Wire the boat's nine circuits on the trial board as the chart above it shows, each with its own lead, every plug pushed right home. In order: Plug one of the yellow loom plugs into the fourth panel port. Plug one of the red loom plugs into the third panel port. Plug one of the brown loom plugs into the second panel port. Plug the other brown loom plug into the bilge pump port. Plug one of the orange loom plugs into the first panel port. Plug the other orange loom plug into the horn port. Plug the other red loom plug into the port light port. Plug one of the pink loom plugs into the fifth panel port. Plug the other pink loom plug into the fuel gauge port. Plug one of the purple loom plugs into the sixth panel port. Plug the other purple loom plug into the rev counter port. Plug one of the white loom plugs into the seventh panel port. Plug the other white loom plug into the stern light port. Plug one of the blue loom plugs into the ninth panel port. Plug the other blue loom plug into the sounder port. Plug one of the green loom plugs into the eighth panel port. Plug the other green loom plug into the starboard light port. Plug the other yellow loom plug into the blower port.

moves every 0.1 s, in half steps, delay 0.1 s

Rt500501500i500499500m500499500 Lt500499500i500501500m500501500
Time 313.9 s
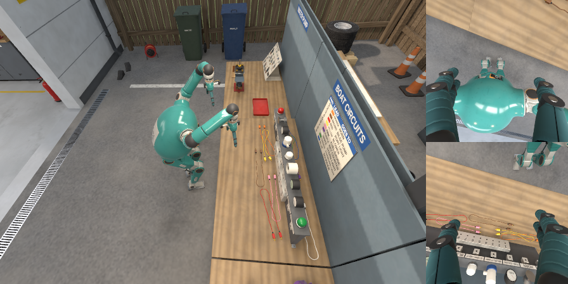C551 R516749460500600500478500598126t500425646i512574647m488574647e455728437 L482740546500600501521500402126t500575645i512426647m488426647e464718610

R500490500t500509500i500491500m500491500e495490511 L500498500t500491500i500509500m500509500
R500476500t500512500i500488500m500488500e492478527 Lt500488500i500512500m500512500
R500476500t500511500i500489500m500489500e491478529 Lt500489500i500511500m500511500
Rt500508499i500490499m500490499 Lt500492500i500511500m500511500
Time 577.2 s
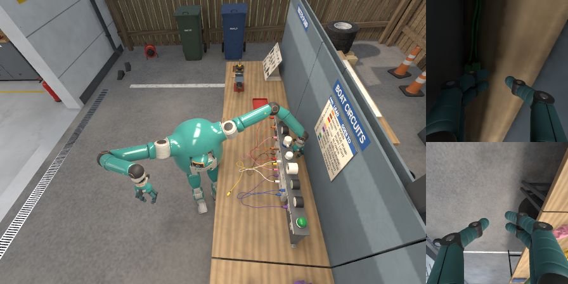C551 R393759358499598478600500497028t500477645i512522647m488522647e333725407 L640834468495599491600505504027t500523645i512478646m488478647e588734502

Lm500479502
Lm500479501
Lm500479499
Lm500484498
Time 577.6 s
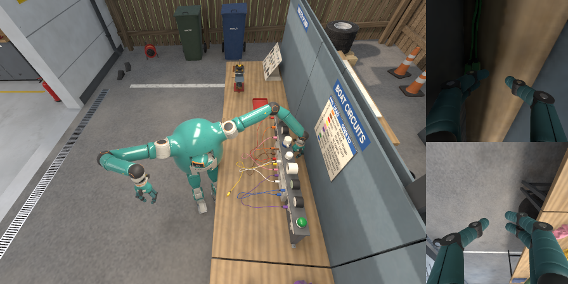C551 R393759358499598478600500497028t500477645i512522647m488522647e333725407 L640834467495599491600505504038t500523645i512478646m488456648e588734502

hold
Lm500495499
hold
hold
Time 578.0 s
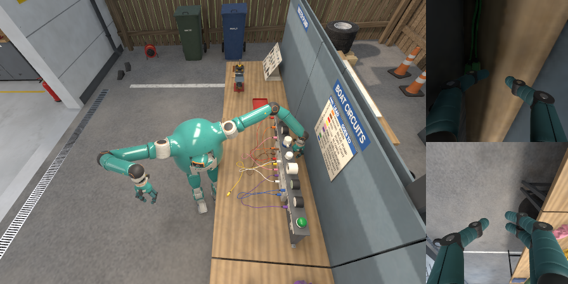C551 R393759358499598478600500497028t500477645i512522647m488522647e333725407 L640834467495599491600505504045t500523645i512478646m488443647e588734502

L500508515507502499500
L502516529515502496500
L502518536518504495500
L502518536518504495500
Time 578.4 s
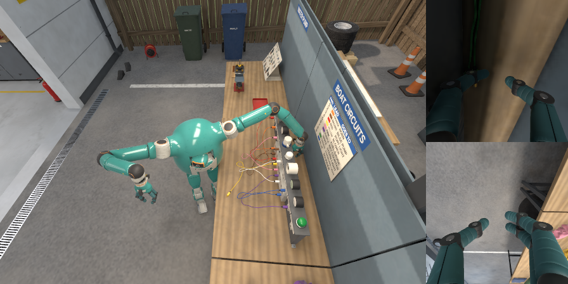C551 R393759358499598478600500497028t500477645i512522647m488522647e333725407 L640837473497600500600503502045t500523645i512478646m488443647e588734502

L502516534515504496500
L501514527512502497500
L500508515
L500504504503500499500
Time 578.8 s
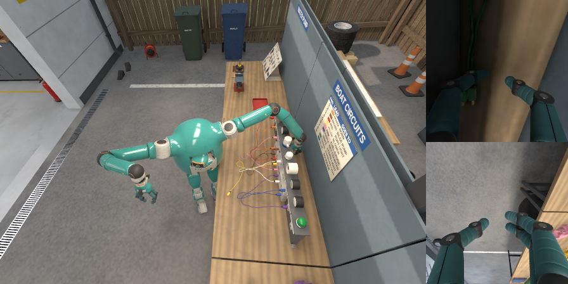C551 R393759358499598478600500497028t500477645i512522647m488522647e333725407 L641840478500600508600500501045t500523645i512478646m488443647e589734501

L500500500
hold
L500502500
L502510501
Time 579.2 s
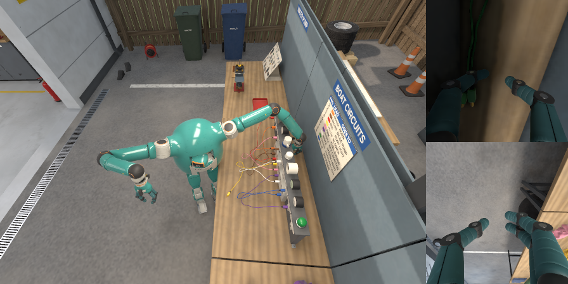C551 R393759358499598478600500497028t500477645i512522647m488522647e333725407 L641840478500600509600500501045t500523645i512478646m488443647e589734501

L502518501
L503520497500502500500
L505516494498502499500
L509508489496500500500
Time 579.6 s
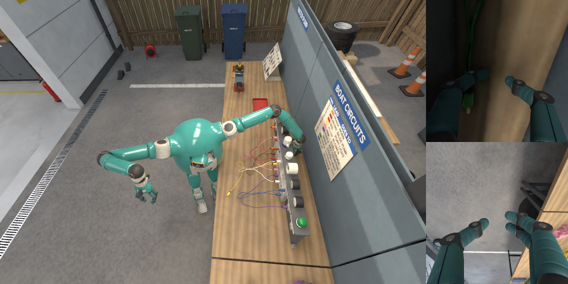C551 R393759358499598478600500497028t500477645i512522647m488522647e333725407 L641844478500600508600500500045t500523645i512478646m488443646e590735497

L513502486494500499500
L513502482492500499500
L513502482492500499500
L512500483492500499500
